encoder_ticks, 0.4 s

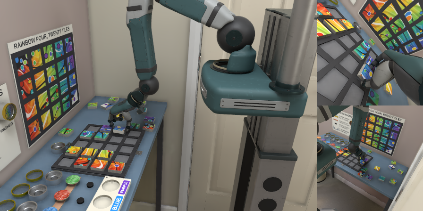R joints 14 58 131 -49 -10, 461 -92 32, 4 -12 -99, 99 -11 5, 25, tips 15 19 124, 15 74 125, 6 44 63. Torso joints 778. Base. Camera 227 899 593, 7 -91 -41, -100 -9 2
2210,2704,3544,1485,1935,25,15,19,124,15,74,125,6,44,63,778,0,0,2048

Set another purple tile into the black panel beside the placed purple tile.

2215,2711,3541,1484,1937,10,16,30,123,16,63,123,6,44,63,778,0,0,2048
